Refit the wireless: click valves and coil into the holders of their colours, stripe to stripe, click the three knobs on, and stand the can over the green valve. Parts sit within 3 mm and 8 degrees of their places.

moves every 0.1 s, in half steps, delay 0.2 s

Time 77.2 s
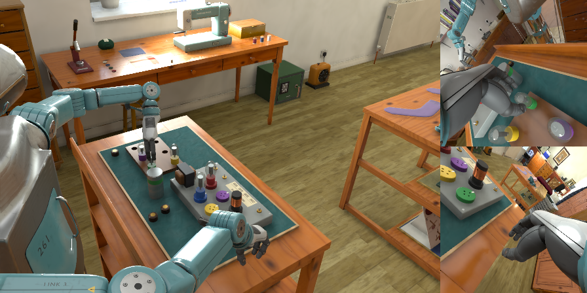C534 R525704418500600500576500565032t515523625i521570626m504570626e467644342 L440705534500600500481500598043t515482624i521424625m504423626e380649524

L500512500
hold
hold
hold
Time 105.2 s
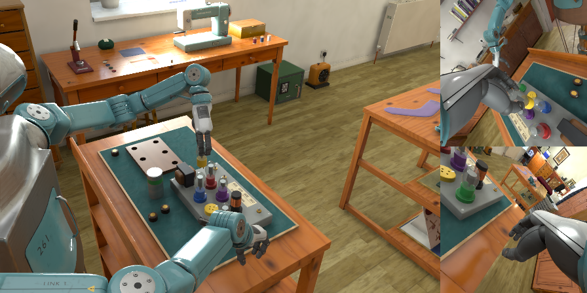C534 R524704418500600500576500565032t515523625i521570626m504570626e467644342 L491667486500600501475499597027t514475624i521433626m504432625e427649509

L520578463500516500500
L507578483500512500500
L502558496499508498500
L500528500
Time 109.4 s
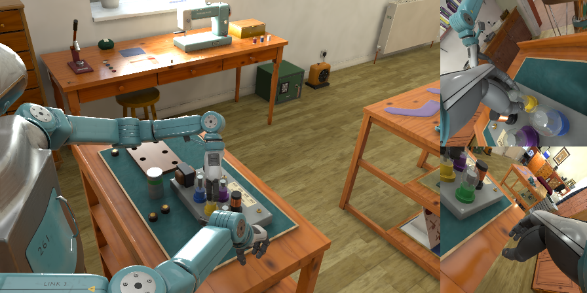C534 R525704418500600500576500565032t515523625i521570626m504570626e467644342 L497698474500600500488500599031t513479625i521433626m504432625e429661501

Lt501504500i500493500m500494500
Lt502507499i500491500m500492500
Lt502505500m500495501
Lt501502500
Lt500499500m500499500
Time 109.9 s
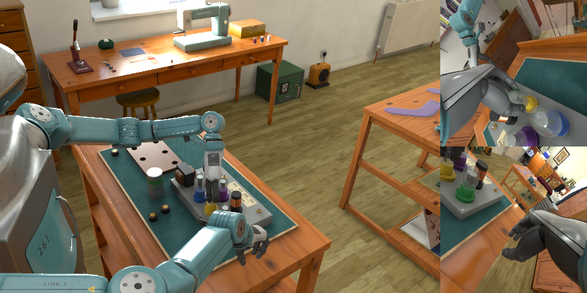C534 R525704418500600500576500565032t515523625i521570626m504570626e467644342 L497698474500600500488500599042t514483624i521426626m504425625e429661501

L498480501
L498448501500498500500t500499500
L483430500500492500500
L457428499500488500500
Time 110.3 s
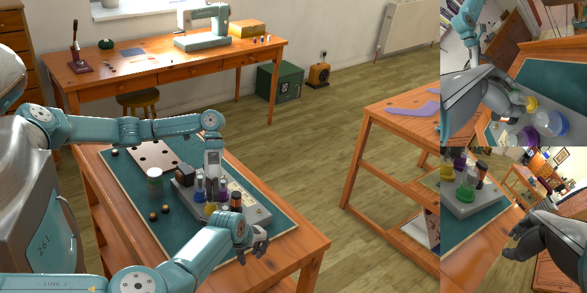C534 R525704418500600500576500565032t515523625i521570626m504570626e467644342 L497693474500600500488500599045t515483624i521423625m504423625e429660502

L431462500500486500500
L412506502498486501500e407506552
L406542499498484501500
L406556499498484501500
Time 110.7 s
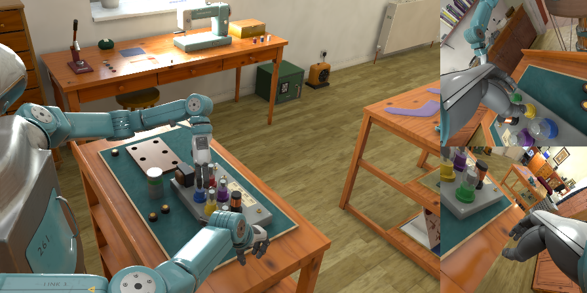C534 R525704418500600500576500565032t515523625i521570626m504570626e467644342 L483685474500600500478500597044t515483624i521423625m504423625e416659511

L410562498498486501500
L413562499500486500500
L414566498500486500500
L418574500498486501500e422426529
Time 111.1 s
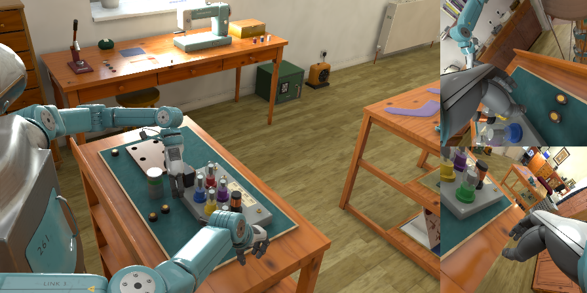C534 R525704418500600500576500565032t515523625i521570626m504570626e467644342 L464697474500600500466500594044t515483624i521423625m504423625e392656520

L436576500498488501500e450440519
L460574499500490500500e470488502
L480554500500492500500e484514495
L493526500e495510496
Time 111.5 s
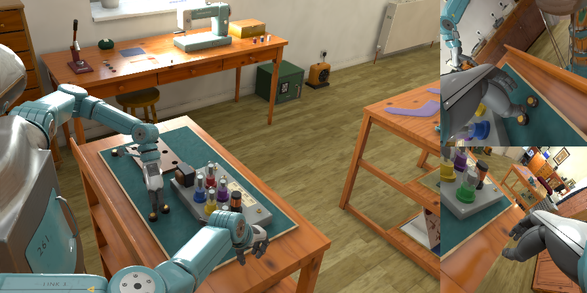C534 R524704418500600500576500565032t515523625i521570626m504570626e467644342 L450713474501600500458500591044t515483624i521423625m504423625e380646524

hold
hold
Li500501500
L500508500t500499500
L500518500t501491499i500506499m500503500
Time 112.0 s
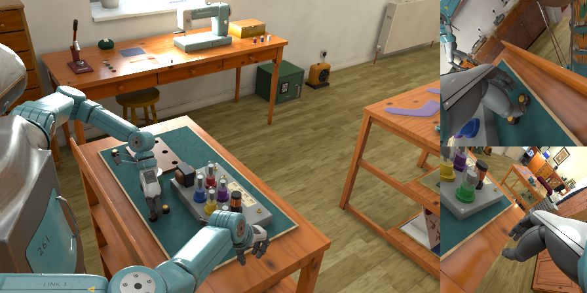C534 R525704418500600500576500565032t515523625i521570626m504570626e467644342 L449716474500600500456500590044t515483624i521423625m504423625e379647524

L500524500t500498500i500502500m500502500
L500526500t500494500i500504500
L500522500t501484497i499511498m500506499
L500516500t500498500i500502500m500501500
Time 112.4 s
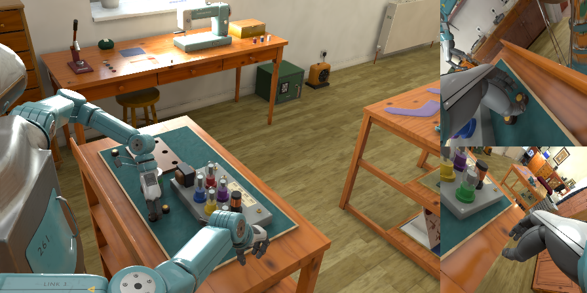C534 R525704418500600500576500565032t515523625i521570626m504570626e467644342 L449720474500600500457500590037t515479624i521427625m504425625e378652522

Lt500504500i500497500m500501500
Lt499509501i500494501
hold
Lt500502500i500499500
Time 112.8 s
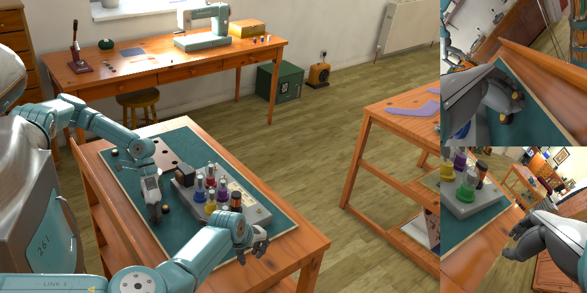C534 R525704418500600500576500565032t515523625i521570626m504570626e467644342 L449723474500600500456500590033t515476624i521429625m504427625e378653522

Lt500497500i500503500m500502500
Lt500491500i500509500m500507500
Lt500488500i500512500m500511500
Lt500489500i500512500m500511500
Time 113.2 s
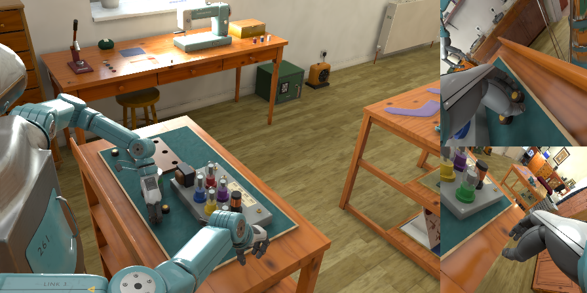C534 R525704418500600500576500565032t515523625i521570626m504570626e467644342 L449723474500600500456500590032t515477624i521429625m504429625e378653522

Lt501498499i500502499m500499500
Lt501490497i500505498m500499499
Lt502482494i499508496m501502498
Lt502482494i499511496m501504498
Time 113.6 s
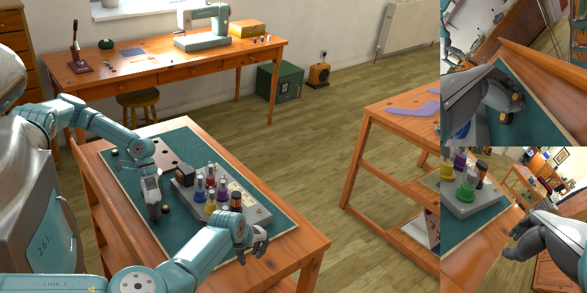C534 R525704418500600500576500565032t515523625i521570626m504570626e467644342 L449723474500600500457500590024t515473624i521434626m504433625e378653522

L502494499500498500500t501487497i499510497m500505498
L508468497500488500500t501489497
L520438493500476500500
L546422482498460501500t501488497
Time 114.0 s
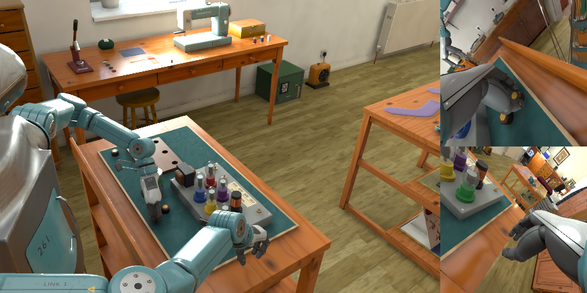C534 R525704418500600500576500565032t515523625i521570626m504570626e467644342 L450720474500600500453500588023t515472624i521434625m504433625e378651523

L576420472498448501500
L597432464500444500500t501486497
L607442460500444500500
L611446462500442500500t501485496i500510497m501505499
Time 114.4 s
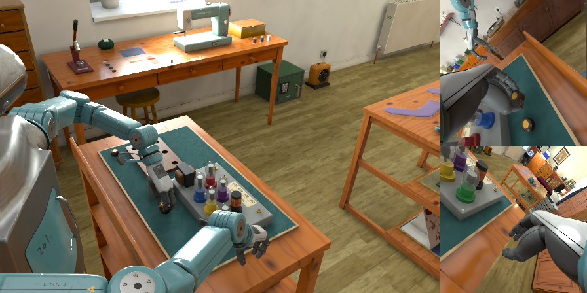C534 R524704418500600500576500565032t515523625i521570626m504570626e467644342 L464704468500600500426500567023t515472624i521434625m504434625e386656521

L613446468499442498500t501483495i500512497
L616448480499442498500t501481494i500513496m501506498
L616448493500442500500
L616448510502444499500
